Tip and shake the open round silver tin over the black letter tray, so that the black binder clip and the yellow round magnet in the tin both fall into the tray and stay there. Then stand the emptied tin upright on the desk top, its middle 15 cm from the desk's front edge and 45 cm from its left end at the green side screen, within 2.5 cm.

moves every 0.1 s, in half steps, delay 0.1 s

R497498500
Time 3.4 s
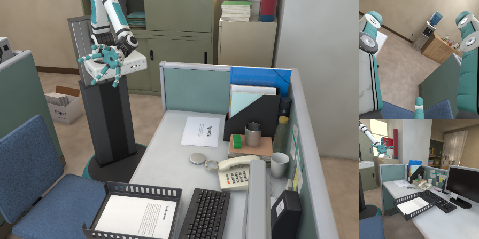C532 R412613540465507406413534535158t500410647i585472647m553573647r447573647l415472647e392542663

R502500501501502496500t500504500i496501500m498497500r502497500l504501500
R509504501500502490500t500507500i493502500m496494500r504494500l507502500
R520508503501506478500t500510500i491503500m494492500r506492500l509503500
R533514502500510466500t500510500i490503500m494491500r506491500l510503500
R546520501501514454500t500509500i490503500m494491500r506491500l510503500
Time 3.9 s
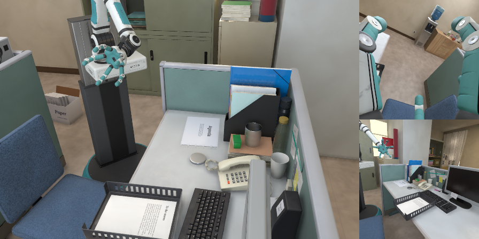C532 R415615540463511408419544538146t500419647i577475647m548566647r452566647l423475647e393542662

R558524502502518442500t500506500i490504500m494491500r506491500l510504500
R566528504501522434500t500505500i490504500m493491500r507491500l510504500
R568530505500524433500t500505500i490504500m493491500r507491500l510504500
R566528504501526434500t500507500i490503500m493491500r507491500l510503500
R566528504501528434500t500508500i489503500m493491500r507491500l511503500
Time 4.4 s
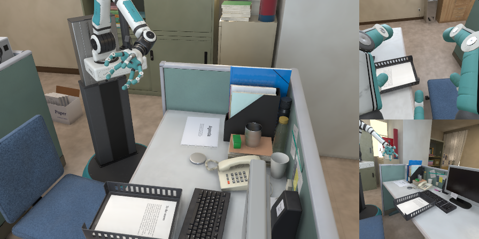C532 R432623541458533415464579549118t500429647i562480647m538552647r462552647l438480647e401544656

R566528504501530434500t500508500i489503500m493491500r507491500l511503500
R565528503500532436500t500508500i489503500m493491500r507491500l511503500
R565528503500532436500t500509500i489504500m493490500r507490500l511504500
R565528503500534436500t500509500i489504500m493490500r507490500l511504500
R564528504500536438500t500509500i489504500m493490500r507490500l511504500
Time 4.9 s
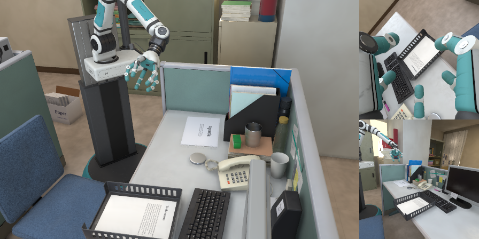C532 R452632541463557427531582548087t500442647i547485647m528539647r472539647l453485647e409548650

R564528504502538440500t500509500i488504500m493490500r507490500l512504500
R565528503502540440500t500510500i494502500m497495500r503495500l506502500
R563528502502540440500t500511500i494502500m497496500r503496500l506502500
R562528503504542441500t500512500
R562528503504544444500t500503499i497501499m498497499r502497499l503501499
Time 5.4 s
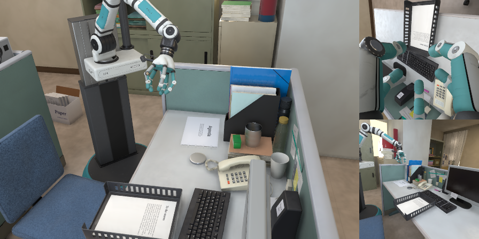C532 R471641542475575439584548525061t500457647i535489647m521529647r479529647l465489647e417553645

R562528503506544445500t500508497i487504495m492490495r508490495l513504495
R562528503508544444500t500503500i499500500m500500499r500500499l501500500
R562528503508546444500t500503499i497501499m498497499r502497499l503501499
R560528502509548447500t500508498i491503497m495492497r505492497l509503497
R562528503511548448500t500501501i504499501m502503502r498503502l496499501
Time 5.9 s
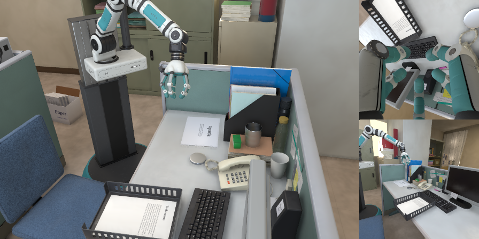C532 R489650543493586450599498484048t500464646i529491645m518525645r482525645l471491645e423559639

R562530503513548448500
R561530505515550449500t500497502
R559528504517550450500
R559528504517550450500
R559530504518550451500
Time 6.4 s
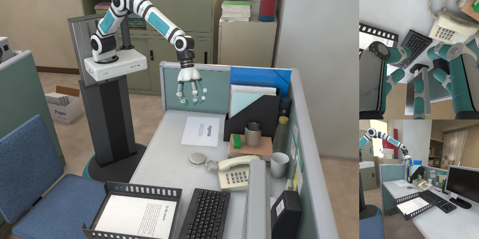C532 R508658543514590459570462439052t500466647i532490646m520527647r480527647l468490646e428565634

R561528505520550453500
R561530505521550454500
R561530505523550455500
R561530505526550454500
R561528505527550456500
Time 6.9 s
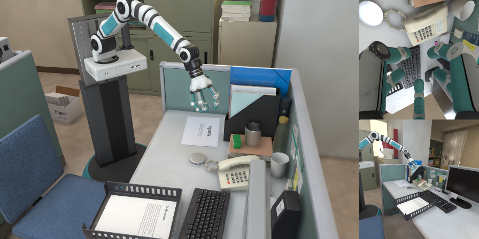C532 R526667544535587465513458410052t500466647i533490646m520528647r480528647l467490646e434572630

R561528505529550457500
R561530505529550457500
R561530505531550458500
R560530506531548458500
R558528505532546459500
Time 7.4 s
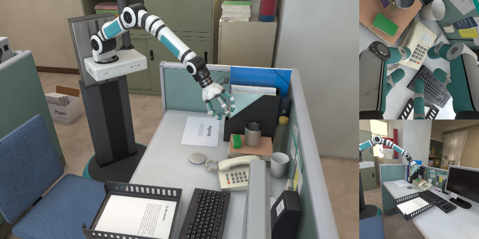C532 R544675544552579467457491410052t500466647i533490646m520528647r480528647l467490646e440582626

R551526505530540462500
R544520505525534469500
R532514504519526477500
R519508501511516485500
R508504503506508492500
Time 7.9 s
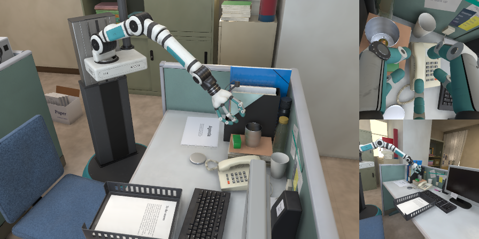C532 R557682545562570465432526431052t500466647i533490646m520528647r480528647l467490646e446592625

hold
hold
hold
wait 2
R494494501
hold
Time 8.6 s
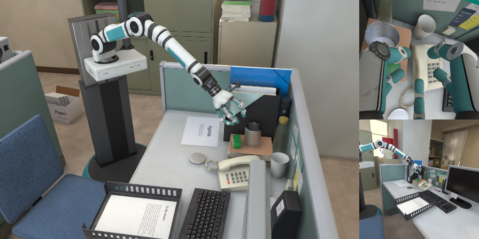C532 R558682545563570465431528433052t500466647i533490646m520528647r480528647l467490646e447593625

hold
hold
R503504502500498500500
R511514505499496502500
R522526507499494504500
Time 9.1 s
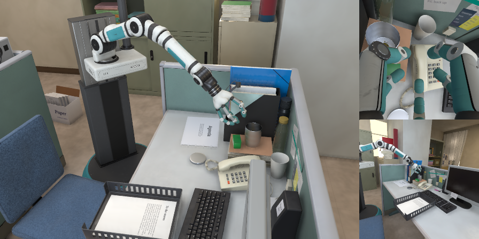C532 R558682545563570466432528432052t500466647i533490646m520528647r480528647l467490646e447594625

R533536509499492504500
R537544510498492506500
R533546509498494506500
R522546507500496503500
R511546505500496500500
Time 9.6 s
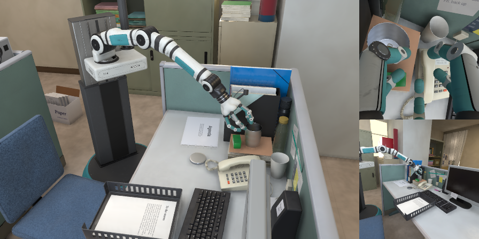C532 R568694547561573469435524428052t500466647i533490646m520528647r480528647l467490646e452609624

R503548502
R499548502
R496544502500500500500
R496534502
R497522500
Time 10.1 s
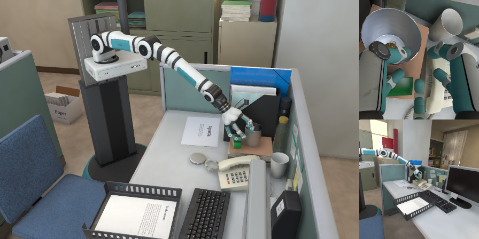C532 R569706548561573470436523427052t500466647i533490646m520528647r480528647l467490646e454621623

R497510500
hold
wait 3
Rt500502500i499500500m499498500r501498500l501500500
Rt500505500i495501500m497495500r503495500l505501500
Rt500505500
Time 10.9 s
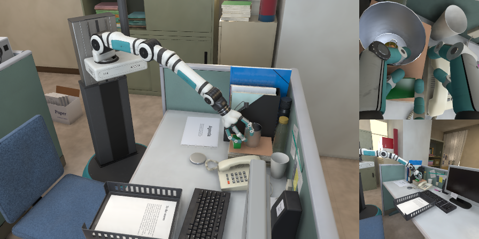C532 R569710548561573470436523427052t500466647i533490646m520527647r480527647l467490646e455625623

Rt500505500m496495500r504495500
Rt500505500i495502500m496495500r504495500l505502500
Rt500505500m496495500r504495500
Rt500506500i495502500m496495500r504495500l505502500
Rt500506500i495502500m496495500r504495500l505502500
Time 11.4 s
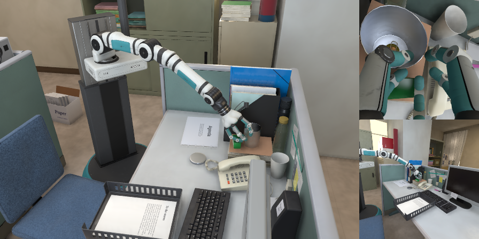C532 R569710548561573470436523427035t500473647i526491647m515520647r485520647l474491647e455625623

Rt500500499i495502500m496495500r504495500l505501500
Ri495502500m496495499r504495499l501499500
Ri495501499m496495499r504495499
Rt500499500i495501500m496495500r504495500
Ri495501500m497496500r503496500
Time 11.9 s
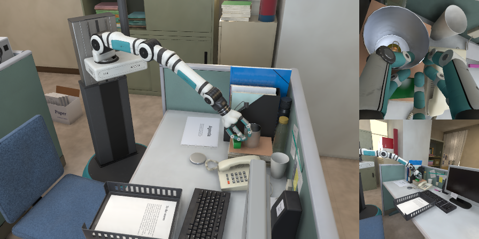C532 R569710548561573470436523427023t500475646i520494647m509513647r491513647l477493647e455625623

Rm497495500r503495500
Ri495502500m497495499r503495499
Ri495502500m496495499r504495499
Ri495502500m495494502r505494502
Ri494502500
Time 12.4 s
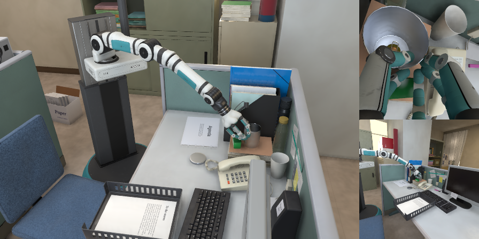C532 R569710548561573470436523427015t500474647i514495647m507508647r493508647l477493647e455625623

Ri493503499
Ri492503501
Rt500503499i491505499m493493496r507494496l505501498
Rt500509496i487507490m488485490r513488491l513504494
Rt500514493i480510482m483478484r518482485l520506490
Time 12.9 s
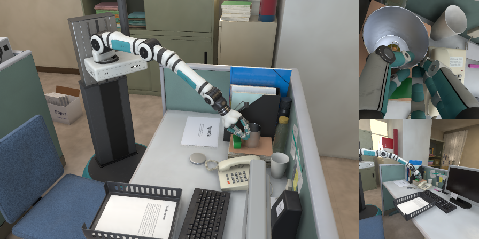C532 R569710548561573470436523427011t500474647i508494650m505506651r494502650l477493647e455625623

Rt500514493i479510481m483475482r518484485l518506490
Rt500514494l517505491
R494488501r513495492
R494478501t500516492i480506485r510498495l511502493
R491464499r509498496
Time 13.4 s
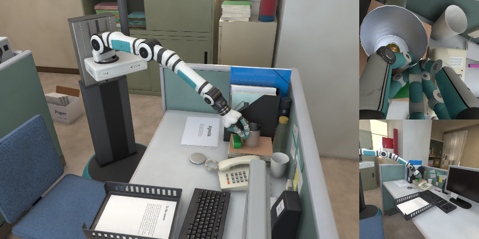C532 R569710548561573470436523427012t500476646i506499646m495502647r501488641l487497642e455624623

R488454499
R488442499r507499497
R490444500
R491456499
R493470500t500517491r506499497
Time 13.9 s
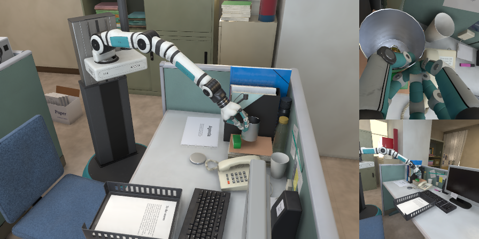C532 R567698547561573470436523427012t500476646i506499646m495502647r501488641l487496642e453613623

R494484501
Rr505499498
hold
Rt501517491r504499499
R496496499
